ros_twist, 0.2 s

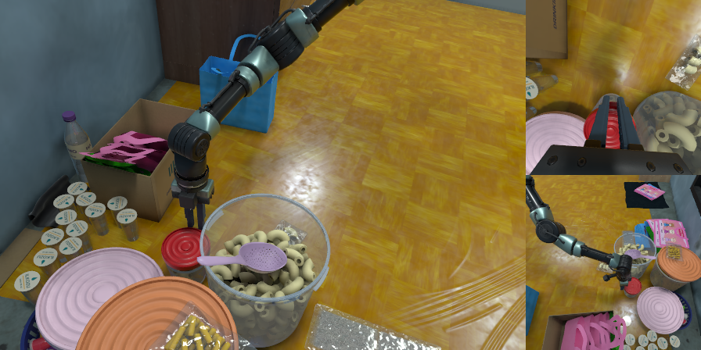R 534 106 113, 0 0 -100, -82 57 0, 14. Camera 656 654 800, -33 -65 -69, -91 40 7

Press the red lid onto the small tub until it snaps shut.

twist: {linear: {x: 0.000, y: 0.000, z: -0.053}, angular: {x: 0.00, y: 0.00, z: 0.00}}
gripper: {position: 0.000}
